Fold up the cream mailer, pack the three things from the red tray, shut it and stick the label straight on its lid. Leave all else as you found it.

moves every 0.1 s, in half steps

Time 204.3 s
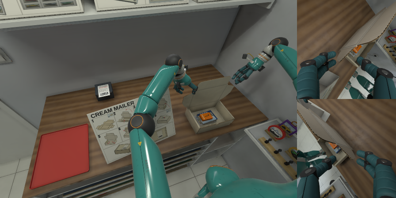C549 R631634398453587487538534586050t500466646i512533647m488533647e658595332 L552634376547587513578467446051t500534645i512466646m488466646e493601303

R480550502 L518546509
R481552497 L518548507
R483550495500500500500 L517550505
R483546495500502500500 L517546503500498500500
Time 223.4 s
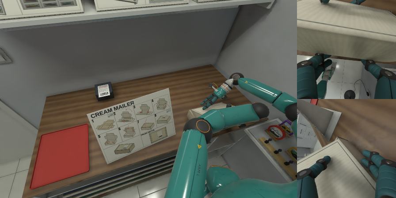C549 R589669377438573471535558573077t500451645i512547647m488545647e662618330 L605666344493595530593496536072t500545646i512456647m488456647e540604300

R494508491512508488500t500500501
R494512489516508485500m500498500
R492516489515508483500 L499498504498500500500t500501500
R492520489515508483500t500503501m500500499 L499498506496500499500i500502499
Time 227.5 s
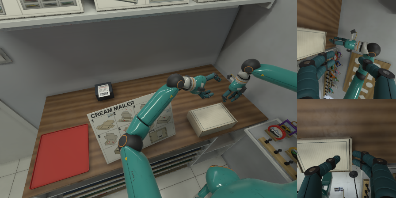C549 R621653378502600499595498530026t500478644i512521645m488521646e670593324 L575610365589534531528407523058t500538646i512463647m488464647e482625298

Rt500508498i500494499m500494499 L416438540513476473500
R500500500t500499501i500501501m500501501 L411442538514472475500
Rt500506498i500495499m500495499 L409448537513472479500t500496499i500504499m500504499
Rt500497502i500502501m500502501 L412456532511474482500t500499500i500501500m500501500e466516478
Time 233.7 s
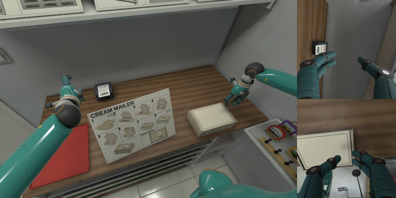C549 R621653370502600498597498523026t500478646i512521646m488521647e666593312 L418599352464530588481405524055t500537646i512465647m488465647e420585228

B499533469
L498500499 B499535467
B498536466
B498536465
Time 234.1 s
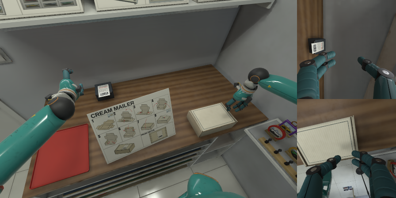C549 R620653359502600498599498513026t500478646i512521646m488521647e659593297 L416600361473530592483405526055t500537646i512465647m488465647e407585238

B499537464
B499537464
B498537466
B498535467
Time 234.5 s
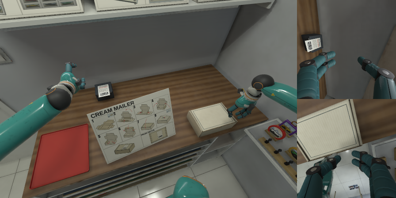C549 R618653348502600498600498502026t500478646i512521646m488521647e650593282 L415600372483530594486405528055t500537646i512465647m488465647e393585250

B499533468
B499531470
B499528474
B499524477
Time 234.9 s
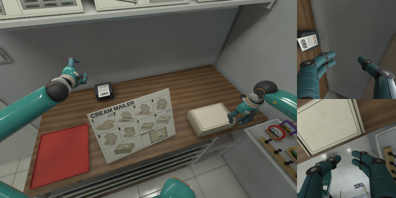C549 R615653338502600498600498493026t500478646i512521646m488521647e641593270 L416600381492530595489405529055t500537646i512465647m488465647e382585262

B499521480
B498517484
B499512489
B500507493
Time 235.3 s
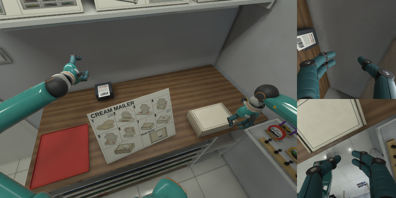C549 R613653333502600498599498488026t500478646i512521646m488521647e636593264 L416600386497530595490405529055t500537646i512465647m488465647e377585269

B500503497
hold
hold
hold
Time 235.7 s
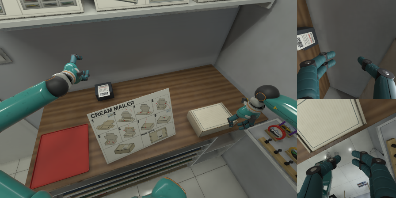C549 R614653333502600498599498488026t500478646i512521646m488521647e635593263 L416599386497530595491405529055t500537646i512465647m488465647e376585269

hold
hold
hold
hold
L499534498t500498500i500502500m500502500
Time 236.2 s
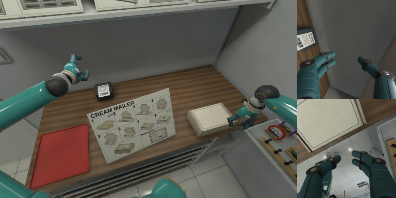C549 R613653333502600498599498488026t500478646i512521646m488521647e635593263 L416600386497530595490405529055t500537646i512465647m488465647e376585269

L498570497t500492499i500506499m500506499
L495584496t500496500i500503500m500503500
L495582496t500487497i500510498m500510498
L497582495t500498500i500502500m500502500
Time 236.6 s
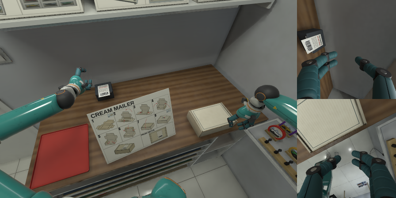C549 R613653333502600498599498488026t500478646i512521646m488521647e635593263 L415618385497530595491405530038t500527644i512472646m488472646e375588270

L498582497t500492498i500506499m500506499
L498582497t500504501i500499501m500498501
L497582495t500502501i500498501
L498580497i500499501m500499501
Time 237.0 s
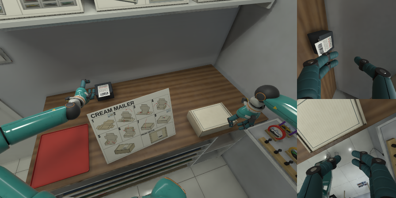C549 R613653333502600498599498488026t500478646i512521646m488521647e635593263 L415636385497530595491405530040t500528645i512472646m488472646e375594272

L499576498t500501501
L503570500
L506564505e509528523
L509560506e509530523
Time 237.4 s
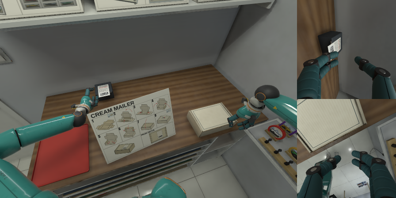C549 R613653333502600498599498488026t500478646i512521646m488521647e635593263 L415650385497530595491405529040t500529646i512472647m488472647e376601276

L509558506
L509566506
L509550506
L504534502
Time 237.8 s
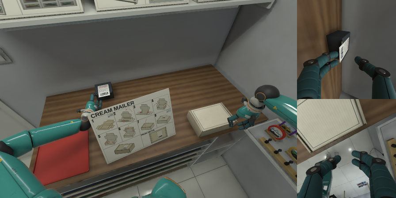C549 R613653333502600498599498488026t500478646i512521646m488521647e635593263 L417663387497530595491405530040t500529646i512472647m488472647e378609280

L503512500
hold
L500500500
L501504502
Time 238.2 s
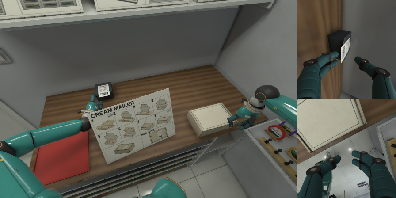C549 R613653333502600498599498488026t500478646i512521646m488521647e635593263 L418663387497530595491405530040t500529646i512472647m488472647e378610281

L509516513
L518528526
L524534534
L523532533
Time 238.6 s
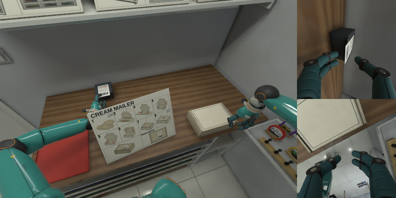C549 R613653333502600498599498488026t500478646i512521646m488521647e635593263 L421669393497530595491405530040t500529646i512472647m488472647e382615285

L515522529t500496499i500503499m500503499
L508512526t500496500i500503500m500503500
L502504523t500496500i500505500m500505500
L498502521t500499500i500501500m500501500
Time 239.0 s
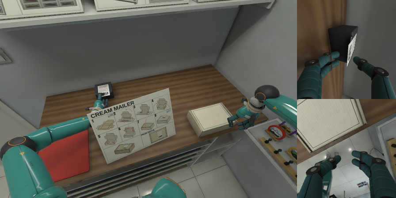C549 R613653333502600498599498488026t500478646i512521646m488521647e635593263 L423672398497530595491405530032t500525645i512476646m488476646e385620289

L495502521t500495498i500504499m500504499
L494502519t500496500i500504500m500504500
L495502511
Lt500502501i500499501m500499501
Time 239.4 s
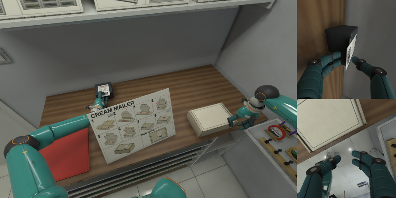C549 R613653333502600498599498488026t500478646i512521646m488521647e635593263 L422672401497530595491405530025t500521645i512479646m488479646e387620291

Lt500497500i500502500m500502500
L500500500t500497500i500503500m500503500
Lt500496500i500505500m500505500
Lt500496500i500505500m500504500
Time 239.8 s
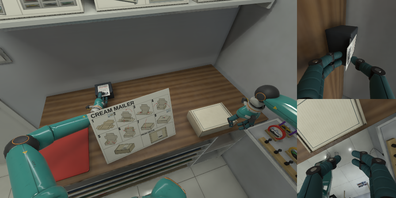C549 R613653333502600498599498488026t500478646i512521646m488521647e635593263 L422672401497530595491405530019t500518645i512482646m488482646e387621291

Lt500496500i500505500m500505500
Lt500496500i500505500m500505500
Lt500496500i500505500m500505500
Lt500496500i500505500m500505500
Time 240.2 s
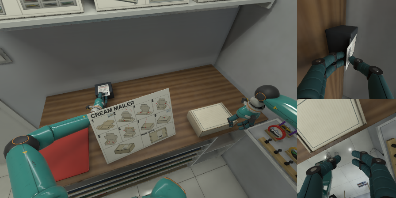C549 R613653333502600498599498488026t500478646i512521646m488521647e635593263 L422672401497530595491405530009t500514645i512488647m488487646e387621291

Lt500496500i500505500m500505500
Lt500496500i500505500m500505500
Lt500496500i500505500m500505500
Lt500501500i500505500m500505500
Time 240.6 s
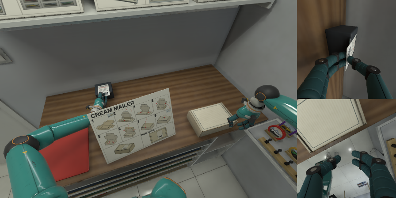C549 R613653333502600498599498488026t500478646i512521646m488521647e635593263 L422672401497530595491405530000t500510646i512493647m488493647e387621291

Lt500498499i500501499m500501499
Lt500495497i500502498m500502498
hold
Lt500494498i500502499m500503499
Lt500495499
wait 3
